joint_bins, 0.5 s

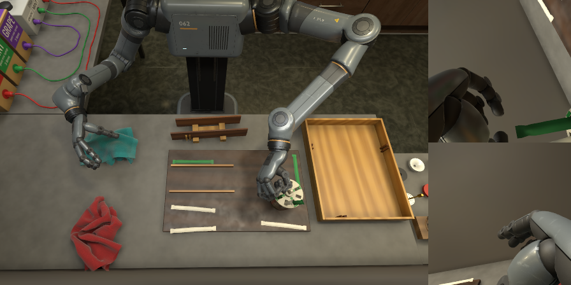R joints -8 27 26 128 78 -58 25, 524 -311 188, 36 81 -47, 92 -23 32, 96, tips 17 -13 122, 29 106 123, 6 107 125, -18 107 121. L joints 85 82 -102 116 1 -38 38, 678 232 204, 75 48 -45, -55 83 -4, 9, tips 17 -28 108, 26 -64 109, 6 -44 75, -13 -40 67. Torso joints 567. Base. Camera 843 26 945, -41 1 -91, -1 100 2

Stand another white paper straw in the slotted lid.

128 128 128 128 128 128 128 255 128 128 128 128 128 128 128 128 128 128 128 128 134 117 141 123 180 123 150 24 128 128 128 128 128 128 128 128 128 128 128 128 128 128 128 128
